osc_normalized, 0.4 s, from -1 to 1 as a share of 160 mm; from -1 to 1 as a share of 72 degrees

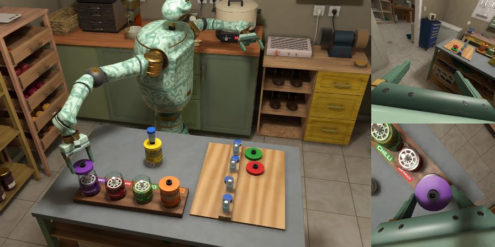R 16 -816 170, 23 -8 -97, -33 -95 1, 82. L 433 375 266, 61 -72 -34, -76 -65 1, 110. Base. Camera 868 -1610 1125, -34 74 -58, 92 40 -3

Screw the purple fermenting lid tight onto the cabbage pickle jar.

[0.067, -0.009, -0.119, -0.002, -0.007, 0.000, -0.32, 0.000, 0.000, 0.000, 0.000, 0.000, 0.000, -1.00, 0.000, 0.000, 0.000]
